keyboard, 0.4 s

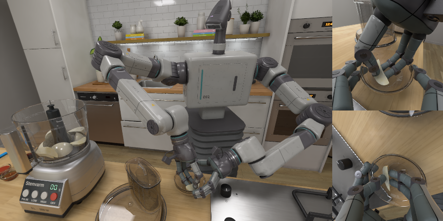R 72 444 431, 24 93 -28, -58 37 73, 5, tips 0 -11 144, 12 10 146, -12 11 146. L 70 441 444, -90 37 -21, -23 0 97, 97, tips 0 58 146, 12 -59 146, -12 -54 147. Camera 1391, -1 37 93, 100 4 0

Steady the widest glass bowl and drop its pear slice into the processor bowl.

R> a4 r18 w5 x5 thumb 0 1 0 index 0 -1 0 middle 0 -1 0 L> x15
